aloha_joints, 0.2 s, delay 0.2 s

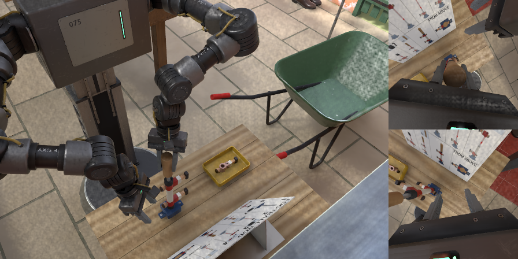R joints 88 26 -104 96 -57 -12 -67, 579 -119 271, 24 24 -94, 71 -70 0, 54. L joints 96 8 -107 106 -61 -14 -39, 503 -6 314, 24 -23 -94, -70 -71 0, 34. Torso joints 856. Base. Camera 996 -277 1169, -51 38 -77, 58 81 2
[1.682, 0.138, -1.869, 1.847, -1.060, -0.243, -0.676, 0.31, 1.538, 0.447, -1.824, 1.684, -0.987, -0.205, -1.170, 0.49, 0.856, 0.000, 0.000, 0.000]

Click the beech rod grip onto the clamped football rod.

[1.611, 0.132, -1.904, 1.808, -1.017, -0.304, -0.727, 0.00, 1.537, 0.447, -1.824, 1.683, -0.986, -0.204, -1.171, 0.49, 0.856, 0.000, 0.000, 0.000]
